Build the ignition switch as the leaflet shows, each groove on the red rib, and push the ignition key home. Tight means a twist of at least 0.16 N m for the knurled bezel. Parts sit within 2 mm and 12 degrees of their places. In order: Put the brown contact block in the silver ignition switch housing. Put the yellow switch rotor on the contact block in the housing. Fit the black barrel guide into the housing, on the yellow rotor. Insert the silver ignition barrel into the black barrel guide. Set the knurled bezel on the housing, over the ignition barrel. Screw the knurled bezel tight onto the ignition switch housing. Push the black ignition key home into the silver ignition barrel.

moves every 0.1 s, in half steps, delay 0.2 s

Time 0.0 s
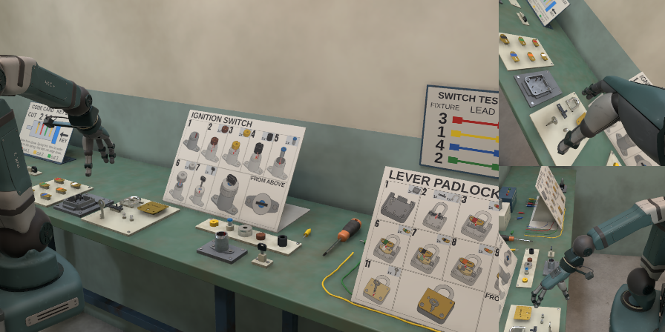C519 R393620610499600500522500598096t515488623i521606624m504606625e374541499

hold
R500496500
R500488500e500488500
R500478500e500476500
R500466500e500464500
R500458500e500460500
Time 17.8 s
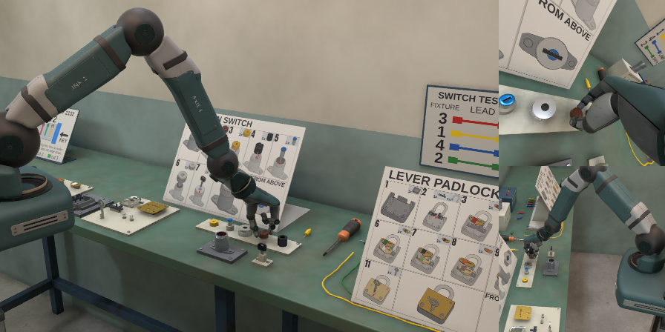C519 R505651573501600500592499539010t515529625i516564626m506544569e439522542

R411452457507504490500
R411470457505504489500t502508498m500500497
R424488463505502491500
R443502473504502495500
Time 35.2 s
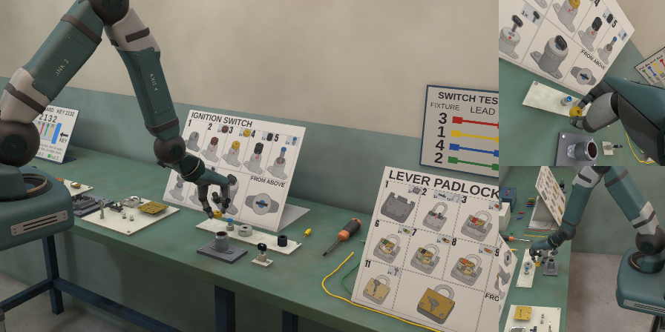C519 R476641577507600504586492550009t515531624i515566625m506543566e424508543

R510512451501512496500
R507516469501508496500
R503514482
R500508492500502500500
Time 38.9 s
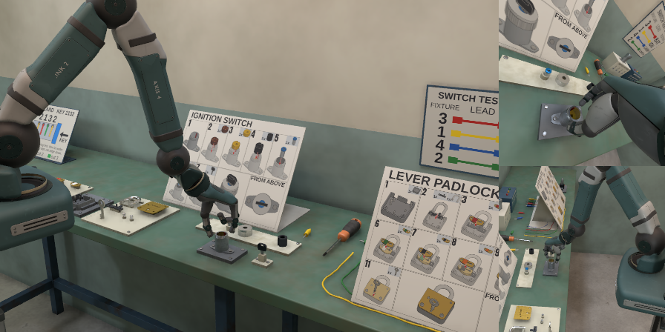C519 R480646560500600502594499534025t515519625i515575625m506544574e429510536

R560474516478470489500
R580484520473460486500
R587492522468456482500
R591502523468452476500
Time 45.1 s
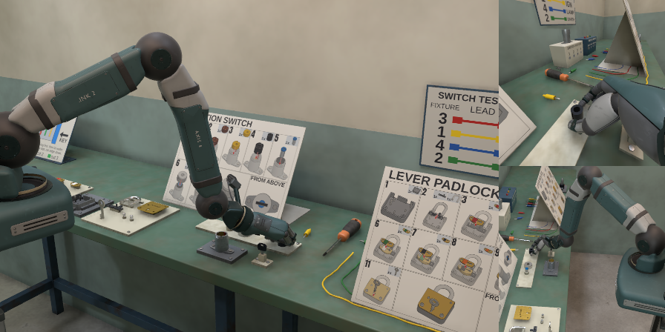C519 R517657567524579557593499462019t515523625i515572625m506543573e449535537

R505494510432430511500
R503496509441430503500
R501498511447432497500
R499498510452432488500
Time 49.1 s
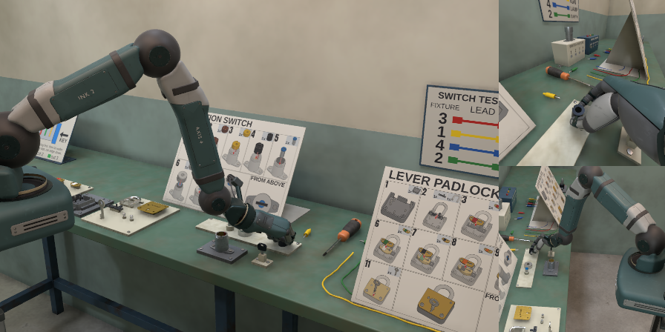C519 R518656567526576559591500459010t515530624i515566626m507544569e450535537

hold
Rt501502500i500498500
Rt499500500i500500501
Rt500498500i500502500
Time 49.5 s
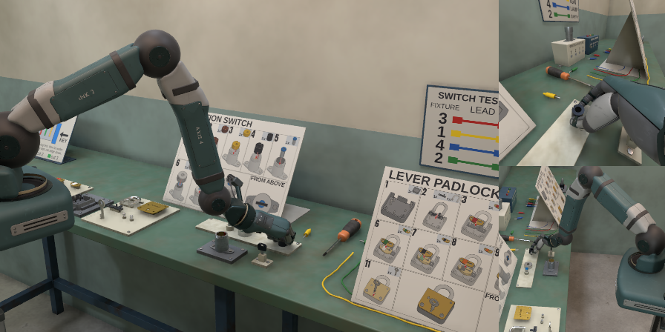C519 R518656567526576559591500459010t515530625i515566626m507544569e450535537

Rt499496500i500504500
Rt500493500i500506499m500500502
Ri500503500
Rt501497500m500499503
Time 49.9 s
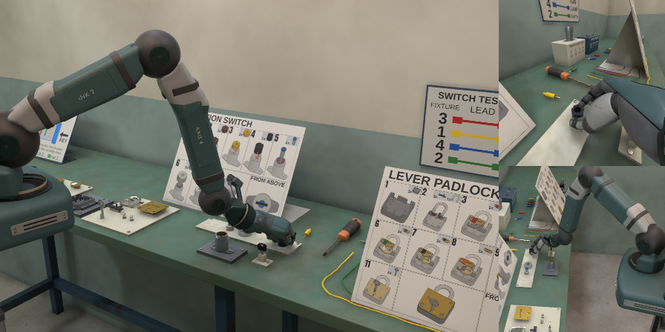C519 R518656567526576559591500459014t514527625i515569626m507544569e450535537

Ri500499500m500500504
R503496503482486505500
R508492509450460514500
R511486512430438517500
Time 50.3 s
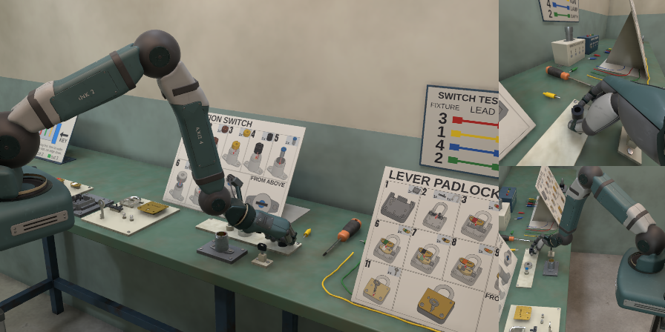C519 R518657567524579557593500462019t515523625i515571626m507543573e449534537

R507486511430430512500
R503488511438430504500
R501492511445430496500
R502494509460444494500
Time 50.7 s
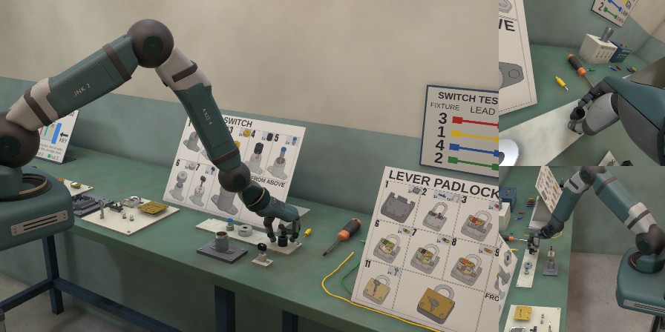C519 R518655567501597523600499501019t515523625i516571626m507544574e447530537

R501496504480470496500
hold
hold
hold
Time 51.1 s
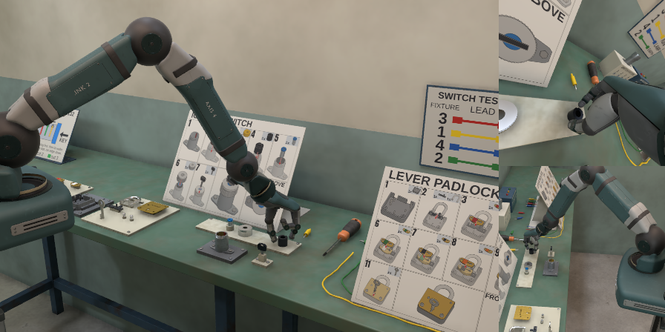C519 R518654568500600500594500533019t515523625i516571626m507544574e445529539

Rt500506500i500494500
R500502500500500500500
Rt500506500i500494500
R500500500t500506500i500493500
Rt500502499i500496499
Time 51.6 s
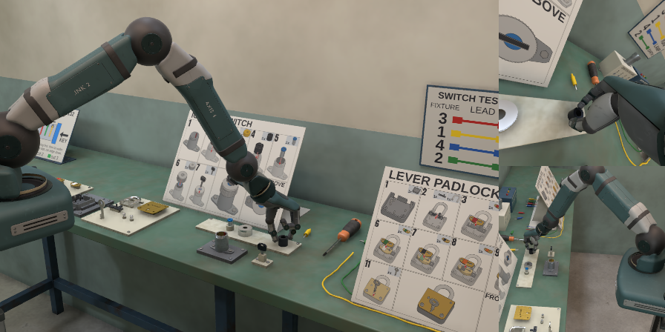C519 R518654568500600500595500533012t515528625i516566626m507544574e445529539

Rt500506498i500493498m500500499
Rt501510497i502490497m500500497
hold
R498490499t501511497i502489497m500500497
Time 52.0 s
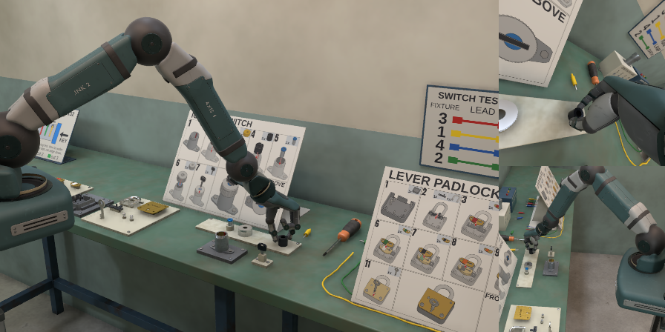C519 R518654568500600500595500533010t515528624i515564626m507544573e445529539

R494476500m500500497
R476458497501500496500t501511497m500500497
R448442491502500494500m500500497
R415438483505498491500m500500497
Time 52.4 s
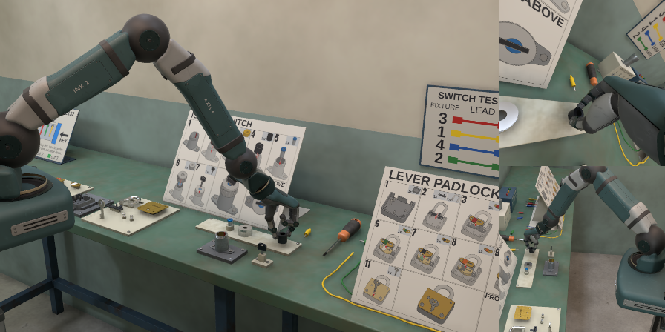C519 R517650568501600500594499533010t515529624i516564626m507544569e443525538

R385448478506498487500m500500497
R373466477507498485500m500500497
R383482480506498487500
R407496483505498491500m500501498
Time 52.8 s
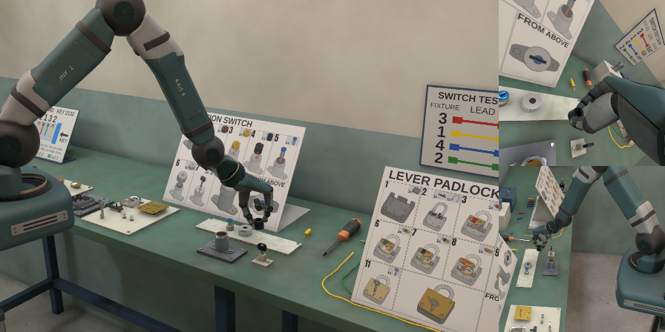C519 R499640564508600504594491534010t515529624i516564626m507544566e433513536

R431506488504498495500
R454514493503498497500
R470518497
R484514497
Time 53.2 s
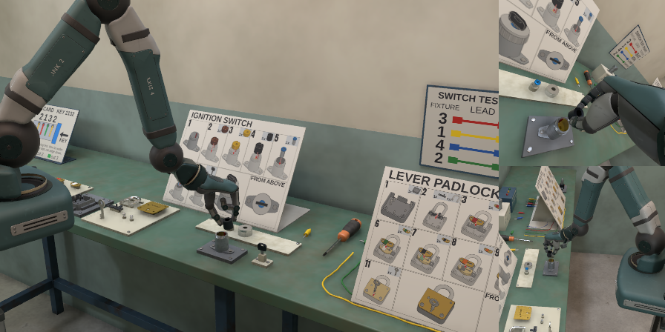C519 R482639561515599507592483535010t515529624i516564626m507545563e426507535

R494508498500500500500
hold
hold
hold
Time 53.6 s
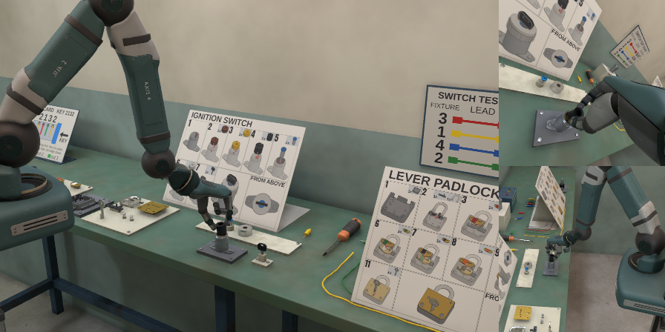C519 R479642561516598508592483535010t515529624i516564626m507545563e428509536

R499502502501500498500
R499506504501500496500
R499506504501500496500
R499504502
R496502499
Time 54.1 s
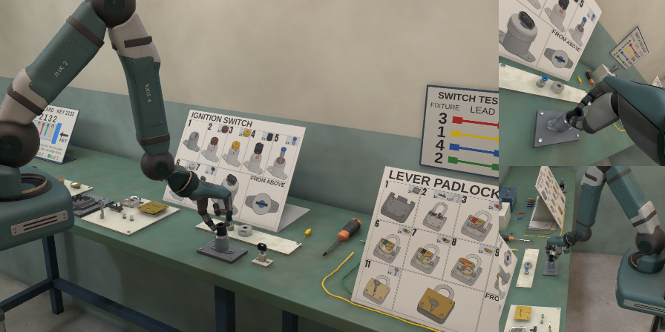C519 R479642561517598509592481535010t515529624i516564626m507545563e429510536

R492502498
R496502499499500504500
R500504500497500510500
R504504501493500515500
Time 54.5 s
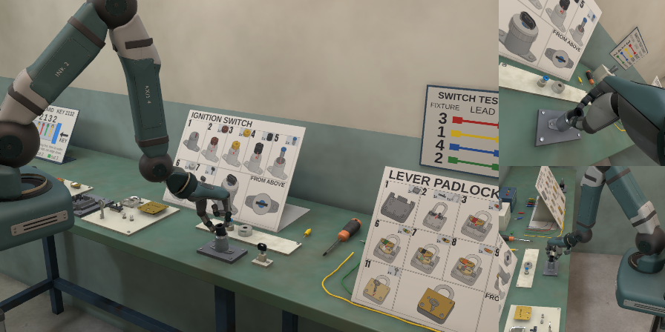C519 R478643561517598509592481535010t515529624i516564626m507545563e429510537

R508504502493500517500
R507506504492500519500
R507508504495500517500
R504510501
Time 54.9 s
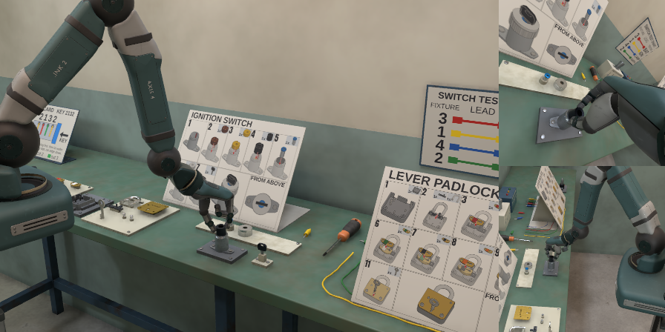C519 R479643561508600505593491535010t515530624i516564626m507545563e428509536

R502510501499500504500
R502510501
hold
hold
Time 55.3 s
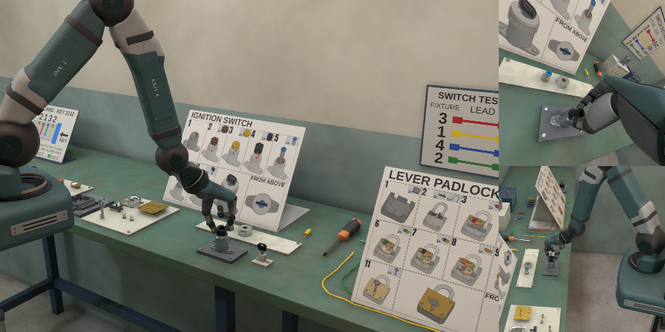C519 R479645561501600503594498535009t514530624i516563625m507545563e428509536

hold
R501494502
R499484502
R499486502
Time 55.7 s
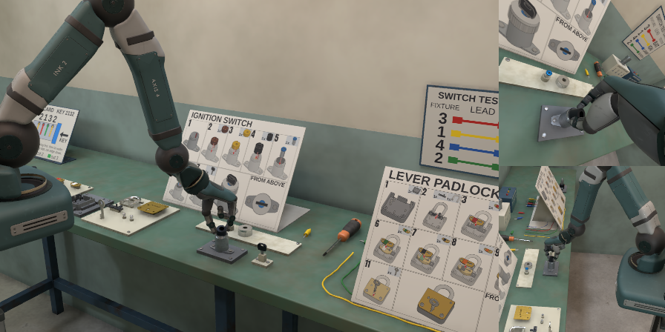C519 R479645561501600503594498535009t514529624i516563625m507545563e428509536

R500492500
hold
hold
hold
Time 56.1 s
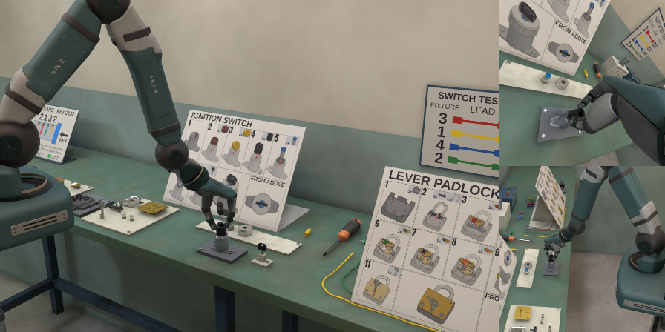C519 R479642561501600503594498535009t515530624i516563626m507545563e426507535

R500498500t502509498i501491497m500500499
R504488501t502508498
R512476502i501492498
R534470506t501508499
R557474511498502501500t501507499i501493498
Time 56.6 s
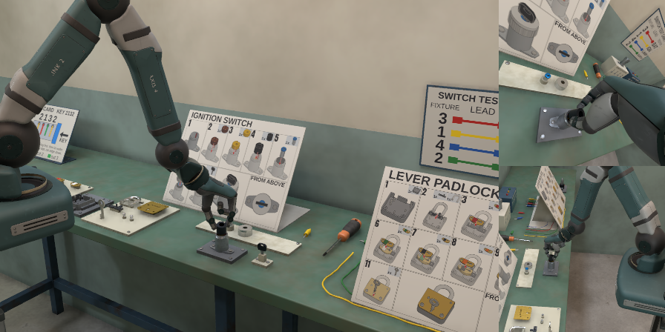C519 R480641562501600503594498535010t516529624i516563625m507545563e425506535

R587494518m500500501
R609516520498502501500
R615538522498502501500
R604548521
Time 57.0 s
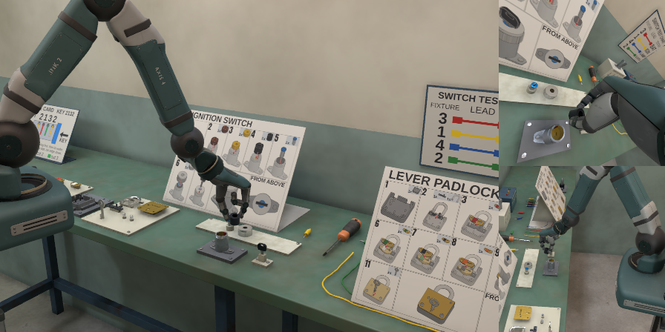C519 R493638564500600501594499534010t516529625i516563625m507545563e429510535

R583550516
R562546510498500499500
R540540506
R526534504
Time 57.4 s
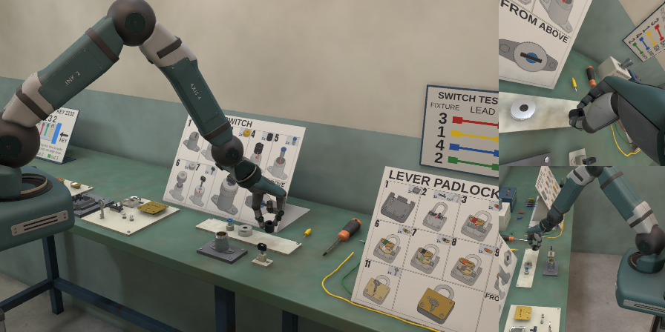C519 R511646568499600500594501534010t516529625i516563625m507545563e439520538

R514528502
R506522502
R502512501
hold
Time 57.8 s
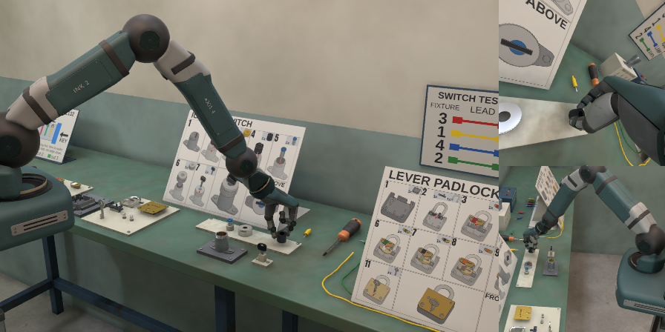C519 R518653569499600499594501534010t516529625i516563625m507545563e445528539

hold
Rt500505499i500495499m500500501
Rt500502500i500498500
Rt500499500i500501500m500500499
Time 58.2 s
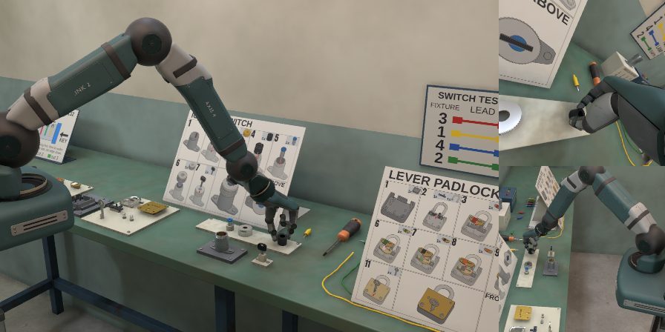C519 R518654569499600499594501534010t516529625i516563625m507545563e445529540

Rt500497500i500503500m500500499
Rt500495500i500505500
Rt500494500i500507500m500500502
Rt500496500i500504500m500498507
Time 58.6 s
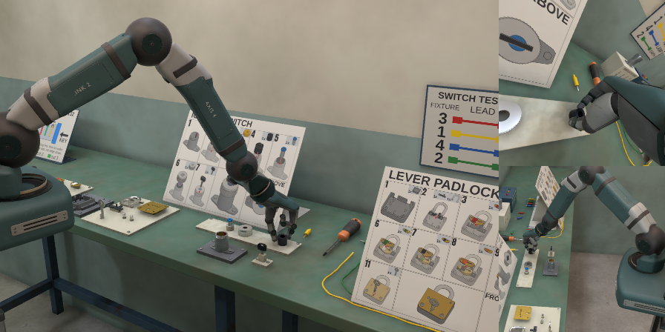C519 R518655569499600499594501534013t516527625i515566626m507545563e445529540

R500500500m499499509
Rm499499507
Rt499500500m499500505
Rm500500502
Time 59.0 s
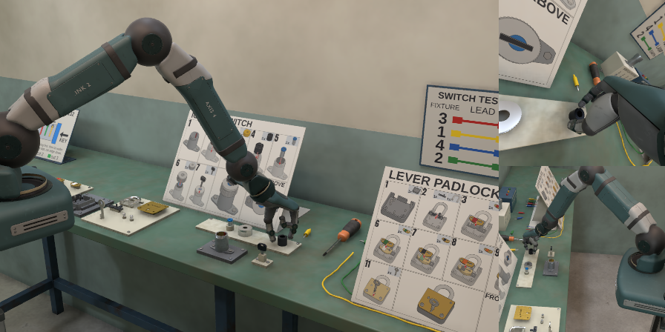C519 R518655569500600499594501534019t516522625i515571626m507543569e445529540

R500498500m500501502
R500498500500502500500
hold
hold
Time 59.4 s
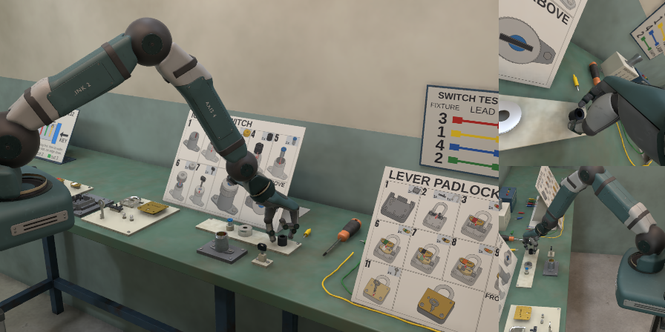C519 R518654569500600500594501534020t515522625i515571626m506543574e445529540

R499498496498498499500
R500498494496496499500
R500500494
hold
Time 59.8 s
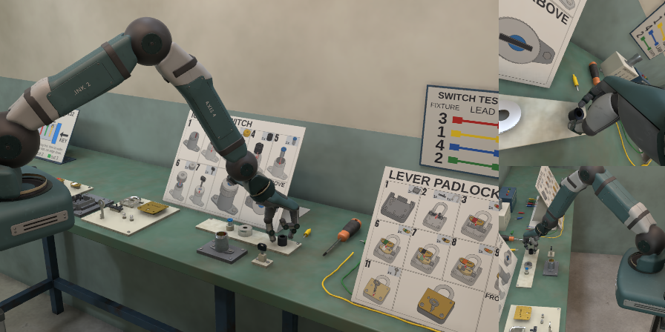C519 R518654568500600499594501534020t515522625i515571626m506544574e445529539

hold
hold
Rt500507500i499494500
hold
Rt500507500i500494500
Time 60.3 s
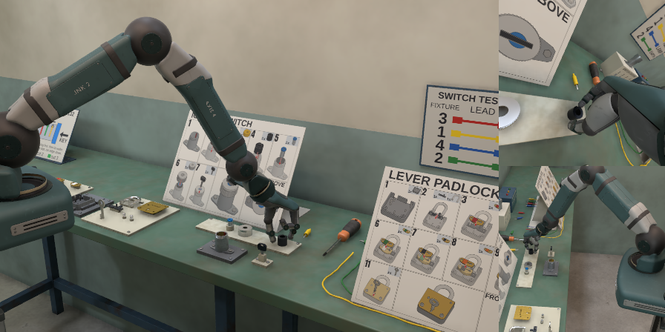C519 R518654568500600498594501535020t515522625i515571626m506544574e445529539

Rt500506500i501493500
Rt500502499i500497499
Rt501506498i501493498m500500499
R500500500t501510497i501490497m500500497
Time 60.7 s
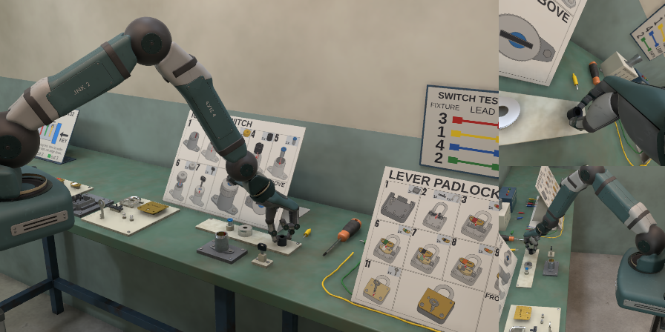C519 R518654568500600498594501535011t515529625i515565626m506544574e445529539

Rt501512497i502489497
R500496500501500498500t501512497i502489497m500500497
R496484499m500500497
R488468498m500500497
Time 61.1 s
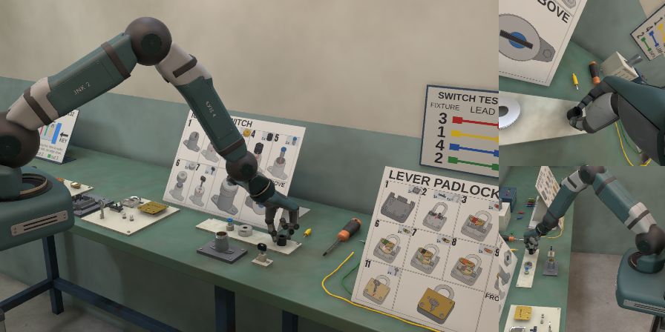C519 R518654568500600498594501535010t515529625i515564625m506544572e445529539

R462448493503500497500m500500497
R435438487504500493500
R399442480507500490500m500500497
R378454476508500488500
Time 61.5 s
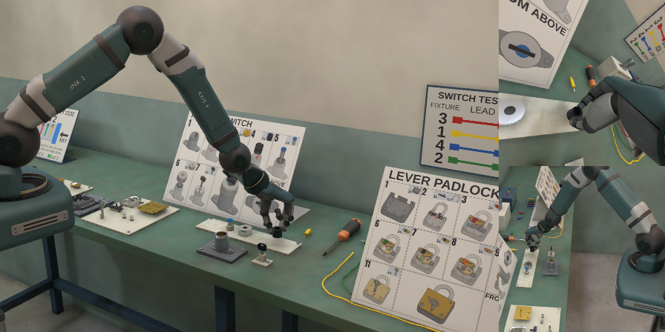C519 R511645567503600500594497535010t515529624i516564626m506544568e438519537

R378474476508500488500
R396490479507500490500m500500497
R420502487506500493500
R442510491504500495500
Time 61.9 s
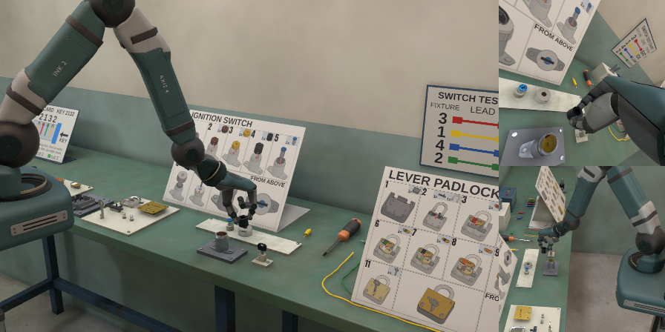C519 R488638562513599506593486534010t515529624i516564626m506544565e427508535

R462514493503500497500
R476516495
R490512499
hold
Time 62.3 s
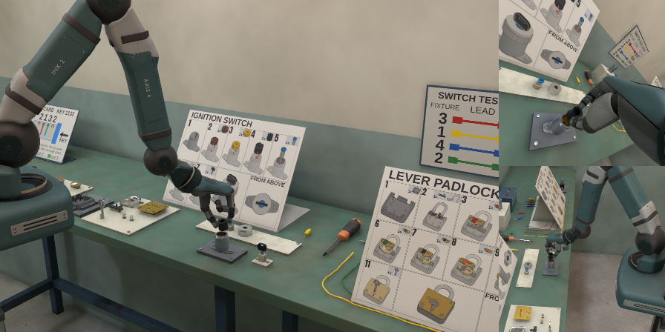C519 R480640560515598508592483534010t515529624i516564626m506544563e427508535

hold
hold
R502504499499498498500
R502508499497496497500
R502508499
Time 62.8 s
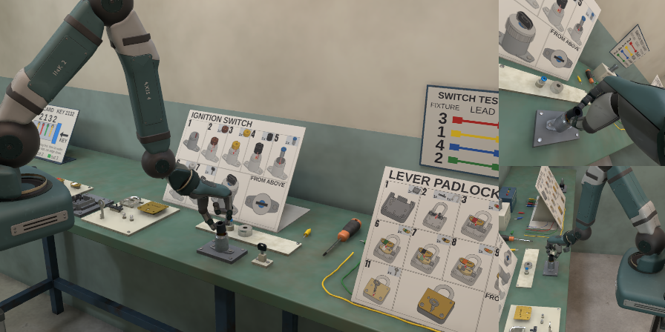C519 R479641560515599508592483534010t515529624i516564626m506544563e428508536

R500504500
R497502497t502511497m500501499
R493502496
R496502499499500504500
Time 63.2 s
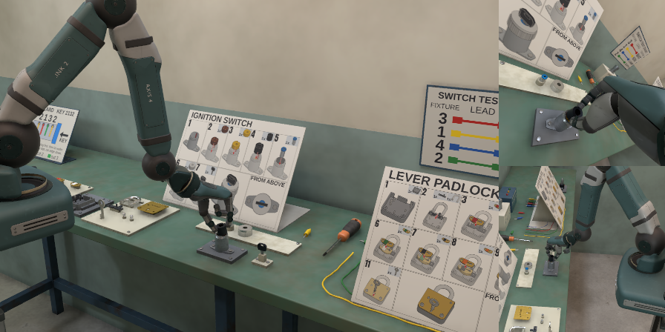C519 R479643560516598507592482536010t515529624i516564626m506544563e429510536

R500504500497500510500
R504504501493500515500
R506504502493500517500
R508504502493500517500
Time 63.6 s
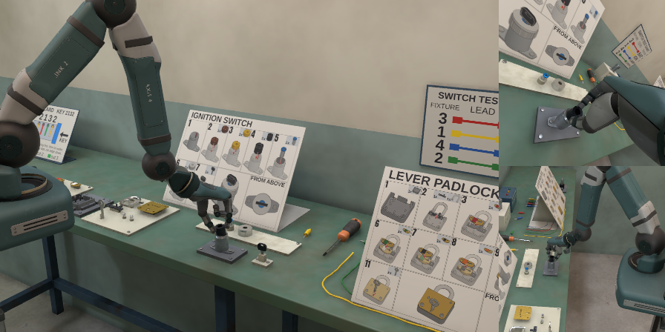C519 R479643560512599506592486536010t516530624i516564626m506545562e428509536

R507506504495500517500
R506506502
R502506501499500504500
R500504500
